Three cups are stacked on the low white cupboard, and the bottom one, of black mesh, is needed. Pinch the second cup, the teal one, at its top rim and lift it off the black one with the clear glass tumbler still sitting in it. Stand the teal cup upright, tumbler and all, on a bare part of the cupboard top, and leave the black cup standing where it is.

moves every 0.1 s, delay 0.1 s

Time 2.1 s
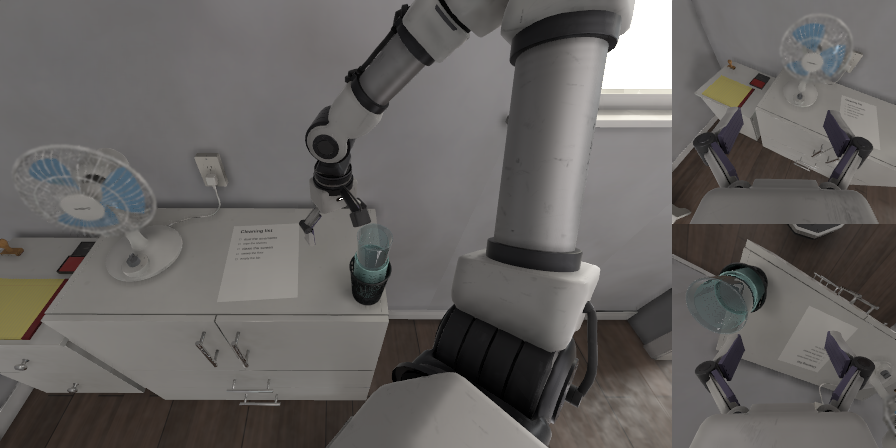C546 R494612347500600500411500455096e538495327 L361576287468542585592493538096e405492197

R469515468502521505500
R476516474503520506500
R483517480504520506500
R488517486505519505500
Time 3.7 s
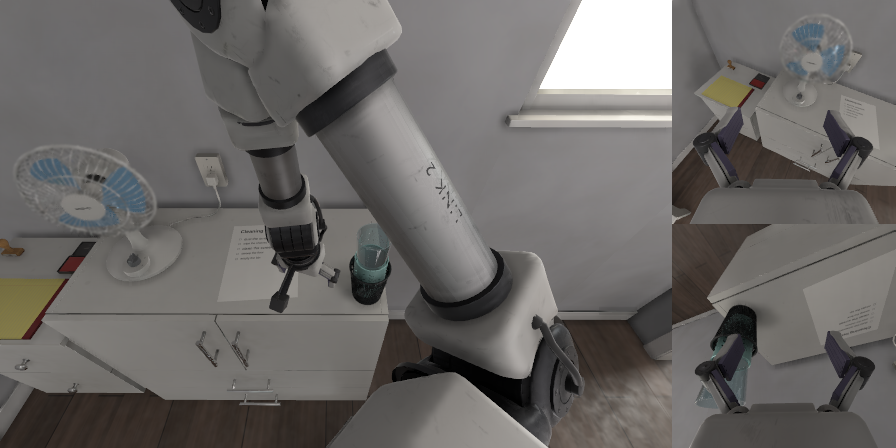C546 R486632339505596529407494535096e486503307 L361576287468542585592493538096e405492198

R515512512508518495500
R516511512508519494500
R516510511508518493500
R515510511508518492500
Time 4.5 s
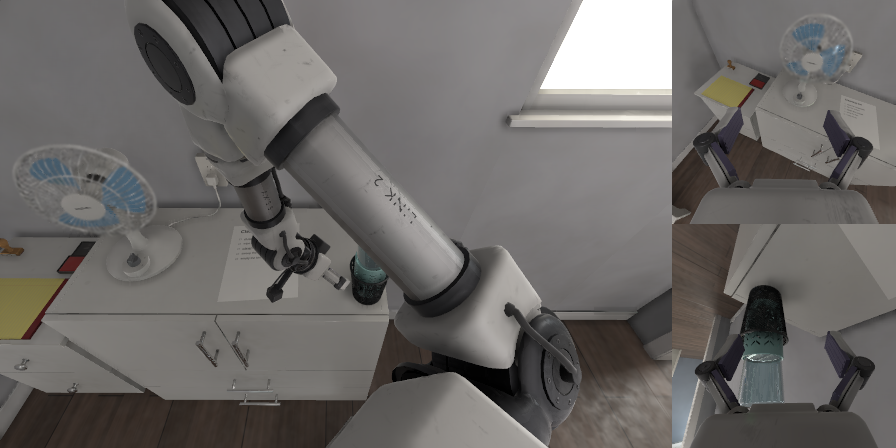C546 R496640348541584536435499576096e476517315 L361576287468542585592493538096e405492197

R508506506507516490500
R506505504506516489500
R505505503506516488500
R504504502505516488500
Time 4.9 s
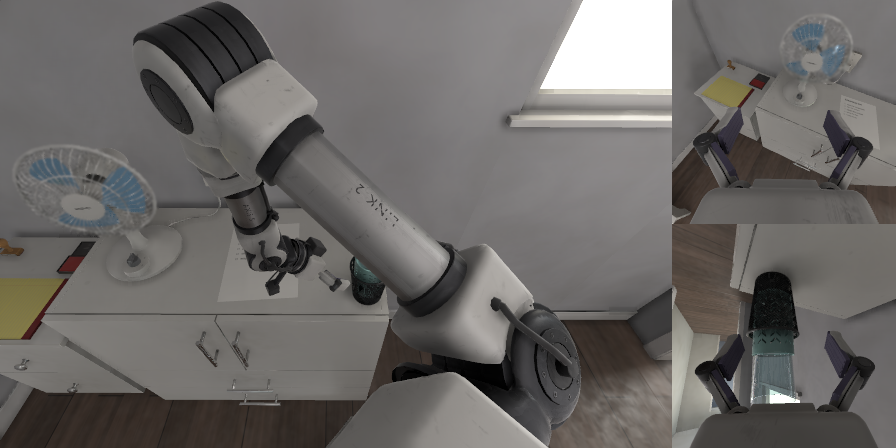C546 R498642351561573531454500589096e471526318 L361576286468542585592493538096e405492197

R503503500505515489500
R502502499504513491500
R502502499503509492500
R501501499502507494500
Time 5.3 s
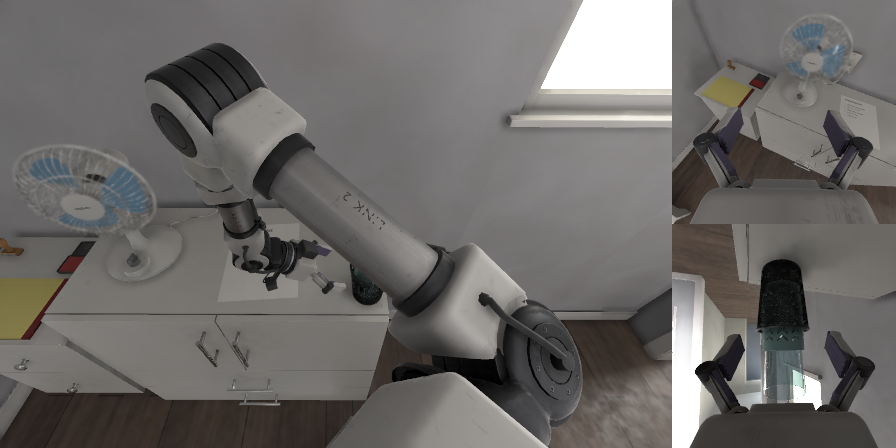C546 R499644351575562522471500596096e469533322 L361576286468542585592493538096e406492197

hold
hold
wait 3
R502500500
R503500500
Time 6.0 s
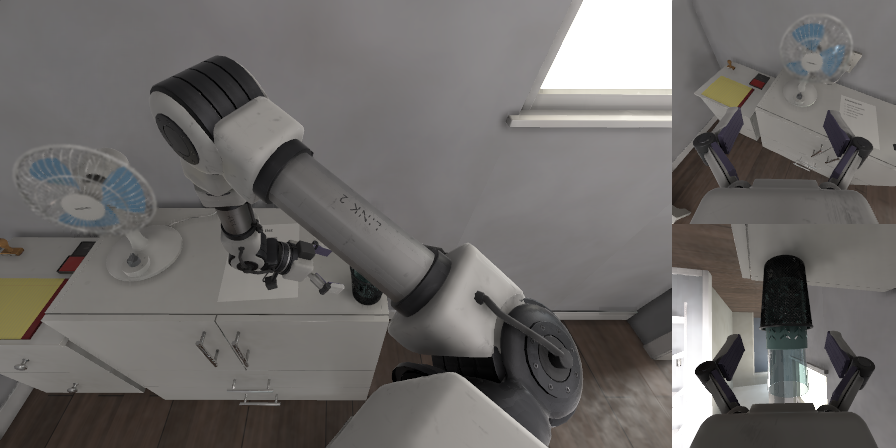C546 R499644350577560520474500597096e469535322 L361576286468542585592493538096e405492197

hold
hold
R501499500
hold
R505500501501500498500
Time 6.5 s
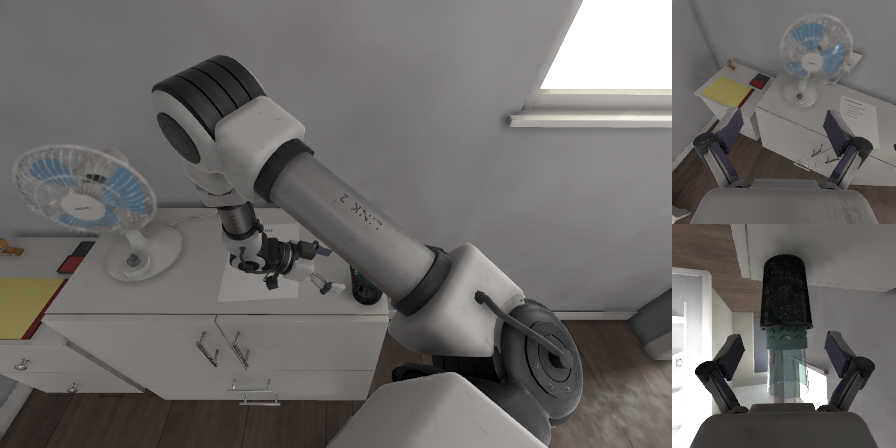C546 R499644351577560520474500597096e469535323 L361576286468542585592493538096e405492197

R512500503502500493500
R521501506503500488500
R528501508505500483500
R532502509506500481500
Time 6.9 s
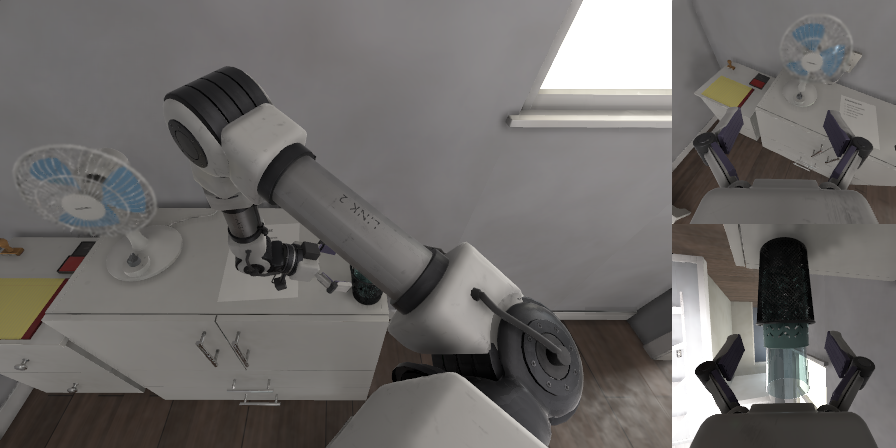C546 R506644353585547522475500597096e469541328 L361576286468542585592493538096e405492197

R533502509506499480500
R531502508505499480495
R530502507505499481500
R526502506505499483495
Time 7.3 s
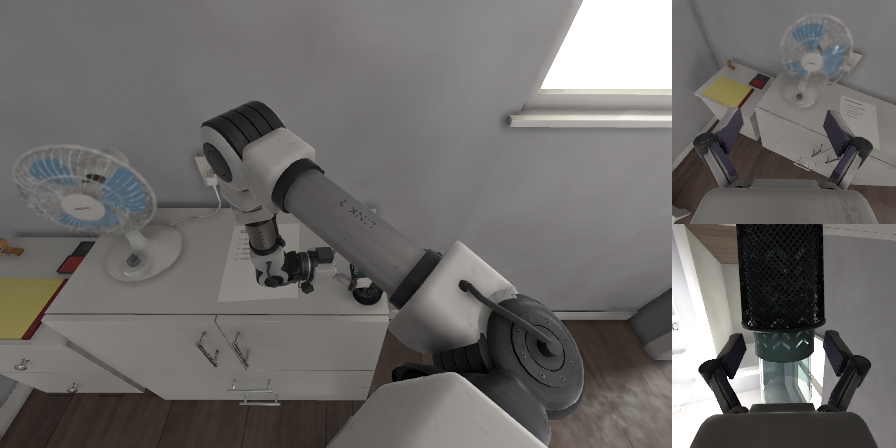C546 R519645356595521525475500597091e472555337 L361576286468542585592493538096e405492197

R519501505504499487500
R514502503502500491497
R509505501501500496500
R506507500
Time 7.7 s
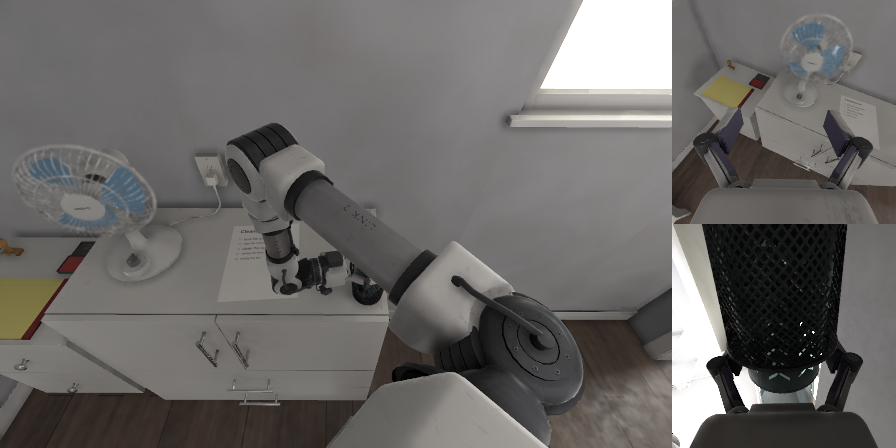C546 R524647358596508525475500597085e475564342 L361576286468542585592493538096e405492197

hold
R502503499500500501490
R502503500500500501490
R502503501500500501491
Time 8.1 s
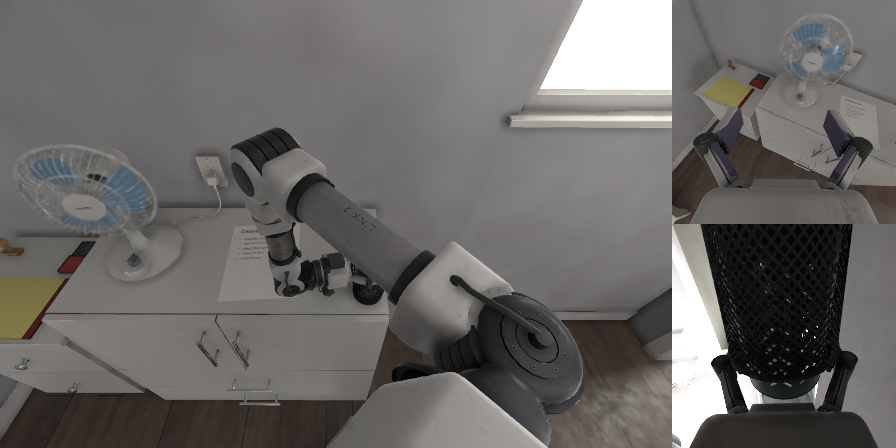C546 R525647358596507525475500597079e475565343 L361576287468542585592493538096e406492198

hold
hold
R502503501499500506500
R502503501497500512500
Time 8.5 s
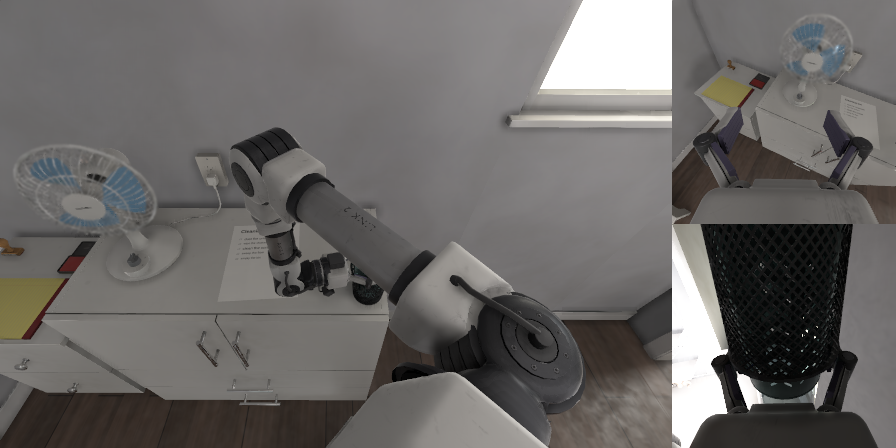C546 R525647358596508525475500597079e475564343 L361576287468542585592493538096e405492198

R501503500496500517500
R501503500495500518500
R501503500495500518500
R501503500495500517500
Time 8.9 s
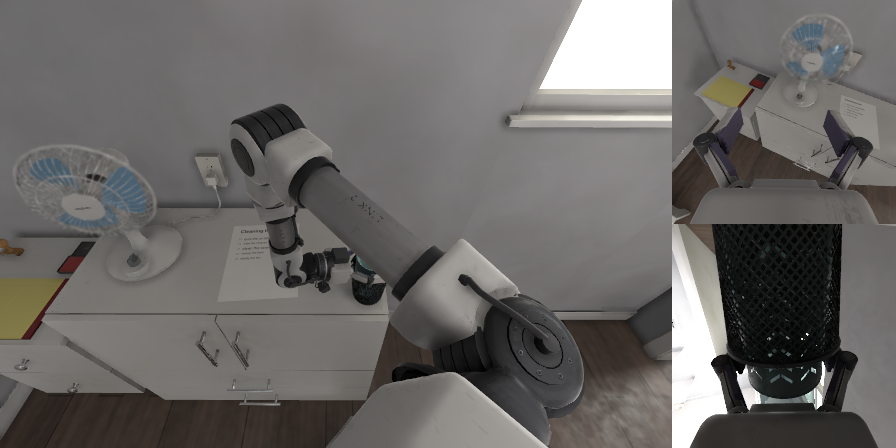C546 R525647358592529525474499597079e478553343 L361576287468542585592493538096e405492198

R500499500496500511500
R500494500498500505500
R499487500500500499500
R499481499501500496500
